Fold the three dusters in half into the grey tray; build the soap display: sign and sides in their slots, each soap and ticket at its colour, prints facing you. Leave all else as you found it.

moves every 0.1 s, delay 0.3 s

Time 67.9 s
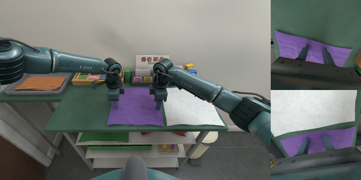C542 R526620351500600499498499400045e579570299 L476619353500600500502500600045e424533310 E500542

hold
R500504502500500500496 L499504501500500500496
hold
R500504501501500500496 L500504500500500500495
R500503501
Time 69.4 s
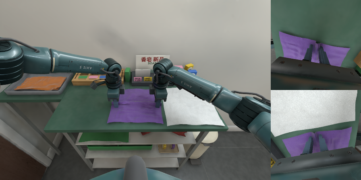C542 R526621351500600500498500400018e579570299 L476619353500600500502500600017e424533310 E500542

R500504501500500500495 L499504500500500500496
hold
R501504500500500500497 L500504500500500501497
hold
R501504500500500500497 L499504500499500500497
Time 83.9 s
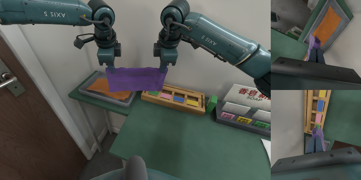C542 R526572355501597524498524403003e584544303 L476571357500597524503476597003e416507300 E500542

B501502502
hold
hold
hold
hold
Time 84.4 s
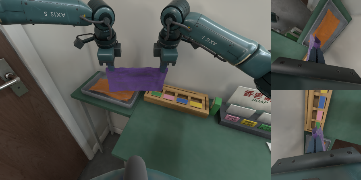C542 R526572355501597524498524403003e584543303 L476571357500597523503477597003e416507300 E500542

hold
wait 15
E504500
E517500
E532500
E534500
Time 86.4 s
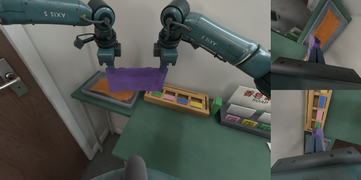C542 R526572355501597524498524403003e584543303 L476571357500597524503476597003e416507300 E500542

hold
hold
hold
hold
hold
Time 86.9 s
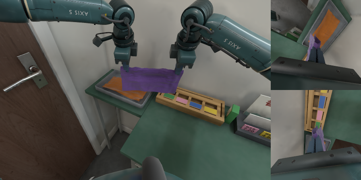C542 R542572351504597524486524404003e593543291 L492571358503597523515476596003e426507309 E507542

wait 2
R495502507501502500500 L496503511501502500500
R489505514502504499500 L492505522502505499500
R486507518503505498500 L489507527502506499500
R486506518503505499500 L490506527503506499500
R488505517503505499500 L491506526503506499500
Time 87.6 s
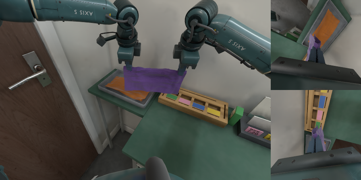C542 R543572351505597524483524404003e592544291 L494571360504597524517476595003e427507310 E508542

R488506517503505499500 L490506526503506499500
R487507517503505499500 L490506527503506499500
R487506517503505499500 L490507527503506499500
R487505517503505499500 L491506526503506499500
R487506517503505499500 L491506526503505499500
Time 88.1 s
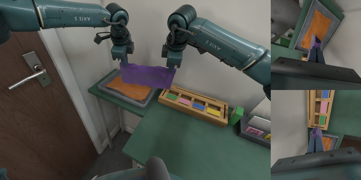C542 R536576361510596528474529408003e580543296 L488575376509596528528471591003e426515313 E508542

R487506517503505499500 L491506526503505499500
R488505517503505499500 L491506527503506499500
R487505517503505499500 L491506527503506500500
R487506517503505499500 L491506526502506500500
R487506517503505499500 L491506526502506499500
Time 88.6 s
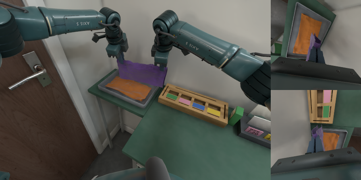C542 R529580371515594531466534412003e568542300 L484579390514594531537466586003e428522316 E508542

R487505517503505499500 L491506526503506499500
R487505517503505499500 L491505526503506499500
R488505515503505499500 L491505525503505499500
R493503509502503499500 L494504515502503500500
hold
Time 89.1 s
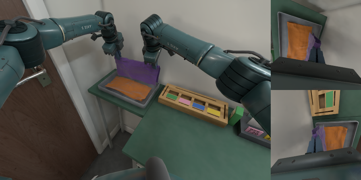C542 R523582379519592533460538417003e556541301 L479582403519593533545462581003e435529318 E508542

L500499501501500500500
R500500500
hold
hold
hold
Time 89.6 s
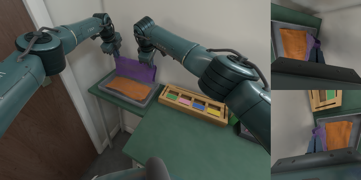C542 R519584383522591534456541420003e546540301 L477583410521591534549459577003e443534319 E508542

hold
hold
hold
hold
hold
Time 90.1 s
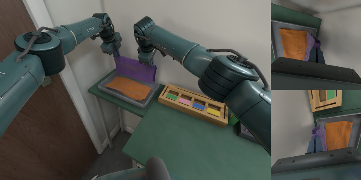C542 R519584383522591534456541420003e546540301 L477583410521591535548459577003e443534319 E508542

hold
hold
hold
hold
hold
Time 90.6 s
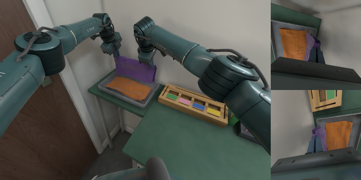C542 R519584383522591534456541420003e546540301 L477583410521591535548459577003e443534319 E508542

hold
hold
hold
hold
hold
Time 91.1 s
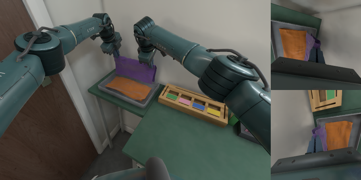C542 R519584383522591534456541420003e546540301 L477583410521591535548459577003e443534319 E508542

hold
hold
R501506502501500500500 L500505501
R501511503 L501510503501500499500
R502515504 L502514504
R501514503501500499500 L501513503
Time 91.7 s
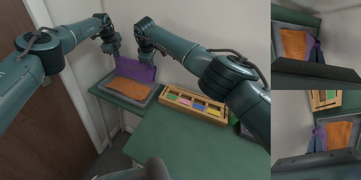C542 R519584383522591534456541420003e546540301 L477583410521591535548459577003e443534319 E508542

R499511499 L499511500
R497509496 L498508496501501500500
R497508494 L496507494
R496507493 L495507494
R496507493 L496508493
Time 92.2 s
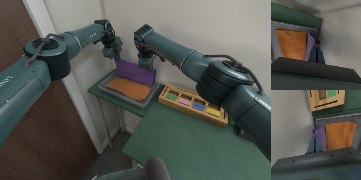C542 R520590384522591536457542420003e546544300 L478589411522591535548458577003e445538319 E508542

R496508492 L496508492
R495508492 L494507491
R495507492 L494507491
R495506491 L495507491
R494507491 L495507491
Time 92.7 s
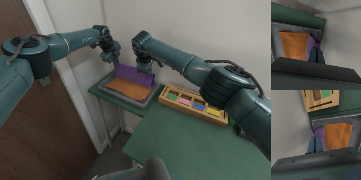C542 R517595380522591536457542420003e550548300 L475594407522591536548457576003e431536318 E508542

R494509491 L494508491
R494509491 L494509490
R494509490 L494509490
R494509490 L494509490
R494510490 L494509490
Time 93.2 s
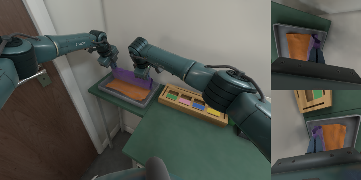C542 R514598376522591536457542420003e552550300 L472597403522590536548457576003e425536317 E508542

R494510490 L494509490
R495509491 L494509490
R495509491 L495510491
R494510491 L495510491
R494510491e499514497 L495510491499500500500e492498497
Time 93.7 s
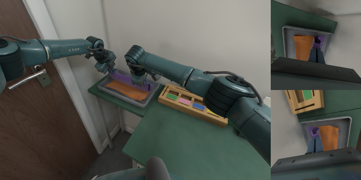C542 R511603371523591536457542420003e553553300 L469602397522590536548457576003e417536315 E508542

R494509492e498519495 L495509491
R495510491e499518495 L495509492
R495510491e499516495 L494510492
R494510491e497516495 L494511491
R494511491e496517494 L495511490
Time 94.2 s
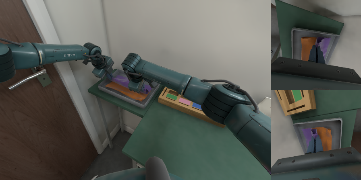C542 R508608366522591536456542420003e553560299 L466607392522591536548458577003e413536314 E508542

R495510492e497514495 L495510491
R497506495e499509496 L497506495
hold
hold
hold
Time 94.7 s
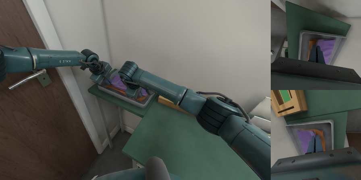C542 R505614362522591536457542420003e552568296 L463612388522591536548458577003e409537312 E508542

R500499500500500500510 L500499500500500500507
R500498500500500500515 L500499499501500500515
R501498500 L500498499
R501498500500500500511 L500498500500500500513
R501498500 L501498500
R500498500
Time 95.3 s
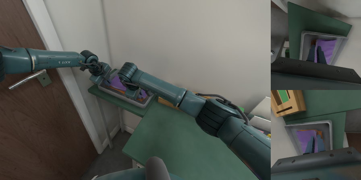C542 R505614361522591536457542420018e552568296 L463613387522591536548457577017e408536312 E508542

hold
R500499500 L500499500
hold
R500498500 L500498500
R500494499 L499494499
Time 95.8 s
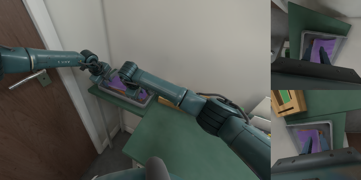C542 R505613361522591536457542420026e552568296 L463612387522591536548458577026e408536312 E508542

R499488499500500500503 L499488499500499499503
R499485499 L499485499
R500484499500500501506 L500484500500500500507
R503479503498500502500 L503478504498500502500
R505471509496501502505 L505471509496500503505
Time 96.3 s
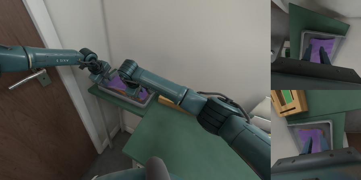C542 R505610361522591536457542420028e552567296 L463609387523590536548457577028e407535311 E508542

R506467511494500503500 L507467512494500503500
R506467511494500503506 L506468511494500503506
R507468511494500503500 L507467511495500503500
R507467510495500503505 L507467511495500504505
R507467511495500504500 L507467512494500504500
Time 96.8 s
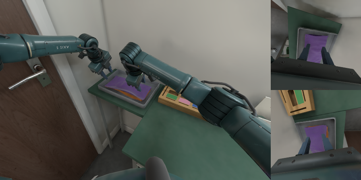C542 R507597364519593531455537419039e552560299 L465596390520593531549463579040e411530313 E508542

R506469510495500503500 L507469511495500503500
R503481506497500502500 L504481507497500502500
L501493502
hold
hold
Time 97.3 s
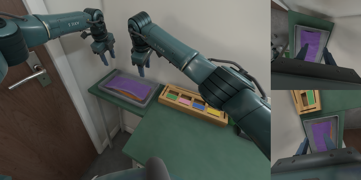C542 R511580369513597521453525415050e548546300 L468579396514597522551474582051e427525316 E508542

hold
hold
B500499500
B498497499
B497494497
B495491495
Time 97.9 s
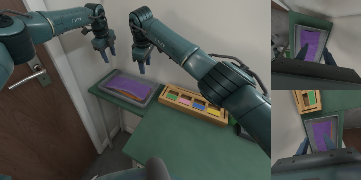C542 R511578370512597521453524415050e547544301 L469577396513597521552475582051e429525317 E508542

B493488493
B491484491
B489481490
B488479489
B486476488
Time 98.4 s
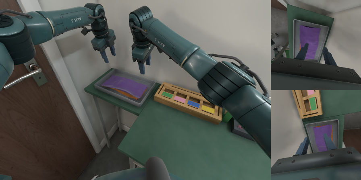C542 R511579370513597521453524415050e547544301 L469577396513597521551475582051e428525317 E508542

B485474486
B484471485
B483469484
B481467483
B480466481
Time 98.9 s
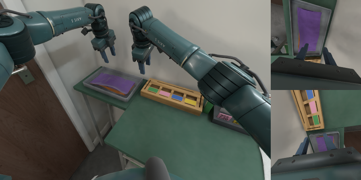C542 R511578370513597521453524415050e546544302 L469577396513597521551475582051e427525317 E508542

B479464481
B479463480
B478462480
B477461479
B477460479
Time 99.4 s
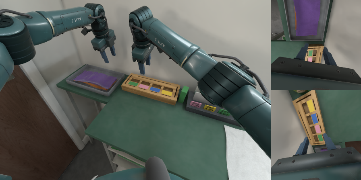C542 R511578370512597521453524415050e545544302 L469577396513597521552475582051e427525318 E508542

B477460479
B477460479
R500500500 B477461479
B478462480
B478462480
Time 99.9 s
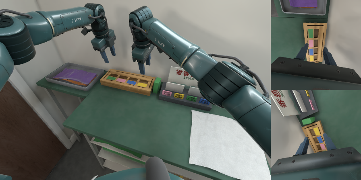C542 R511578370512597521453524415050e545544302 L469577396513597521552475582051e426525318 E508542

B479463481
B480464481
B481466482
B481468483
B482470484
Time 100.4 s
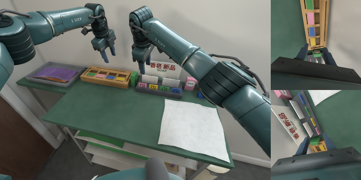C542 R511578370512597521453524415050e545544302 L469577396513597521552475582051e427525318 E508542

B484472485
B485474486
B487476487
B488479489
B490482491
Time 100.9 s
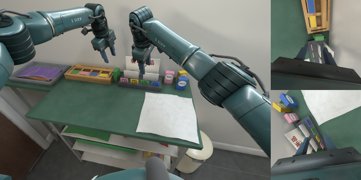C542 R511578370512597521453524415050e546544302 L469577396513597521552475582051e427525317 E508542

B492485492
B494488494
B495491495
B497495497
hold
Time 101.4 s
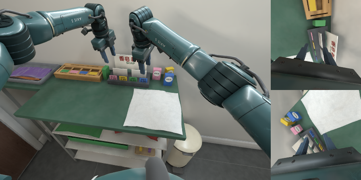C542 R511578370512597521453524415050e547544301 L469577396513597521552475582051e428525317 E508542

hold
hold
E489500
E473500
E464500
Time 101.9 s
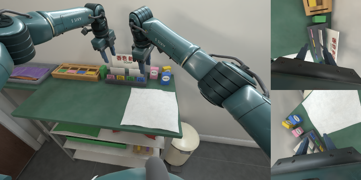C542 R511579370513597521453524415050e548544300 L469577396513597521551475582051e429525317 E508542

E471500
hold
hold
hold
hold
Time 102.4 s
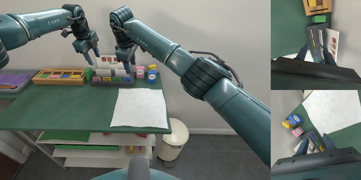C542 R492578370510597522464524410050e538544307 L447577391510597523540475588051e418525307 E500542

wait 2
R508506495498498500500 L507506491498497500500
R516512490497495501500 L514512481497495501500
R521515488496494501500 L518514477496494501500
R520514488495494501500 L518513477496493501500
R519514488495495501500 L517514477496493501500
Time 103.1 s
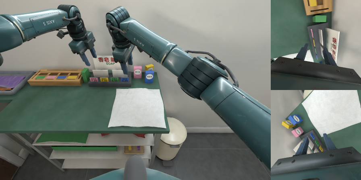C542 R492579370509597522466524409050e539546307 L447578389510597522538476589051e417525306 E500542

R520515488496495501500 L517514477496494501500
R520515488496494501500 L517514477496494500500
R520514488495494501500 L517514477495493500500
R519514488495495501500 L517514477495493501500
R519514488496495500500 L518514477496494501500
